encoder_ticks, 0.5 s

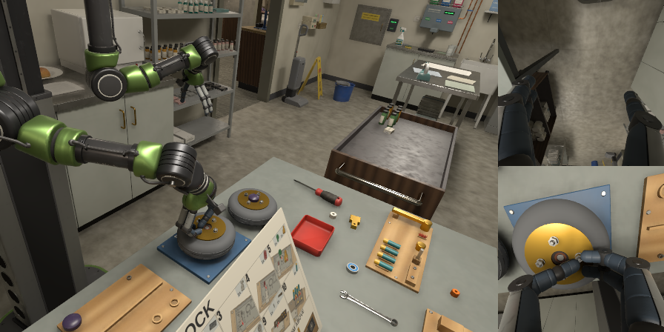R joints -27 17 69 35 -64 118, 530 69 76, 0 0 -100, -18 -98 0, 1, tips 0 -10 129, 12 8 131, -12 7 130. L joints 63 -8 118 -43 -111 -86, 166 550 193, 4 13 -99, -98 17 -1, 126, tips 0 75 145, 12 -74 147, -12 -74 147. Torso joints 845. Base. Camera 879 -457 648, -35 79 -50, 88 46 12
1743,2245,2832,2443,1322,3385,1,0,-10,129,12,8,131,-12,7,130,2764,1962,3394,1562,790,1073,126,0,75,145,12,-74,147,-12,-74,147,845,0,0,2048

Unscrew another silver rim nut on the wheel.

1767,2337,2689,2506,1086,2986,0,0,-5,127,12,4,128,-12,5,129,2763,1963,3393,1561,789,1074,126,0,75,145,12,-74,147,-12,-74,147,845,0,0,2048
